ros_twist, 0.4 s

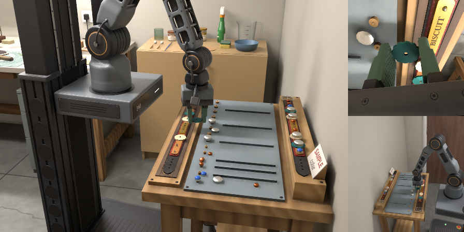R 382 -52 48, 0 1 -100, -93 -38 -1, 33. Base. Camera 654 -1089 528, -29 87 -41, 95 32 -1

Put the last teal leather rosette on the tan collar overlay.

twist: {linear: {x: -0.032, y: -0.219, z: -0.002}, angular: {x: 0.00, y: 0.00, z: 0.00}}
gripper: {position: 0.024}
cmd_vel: {linear: {x: 0.000, y: 0.000}, angular: {z: 0.000}}
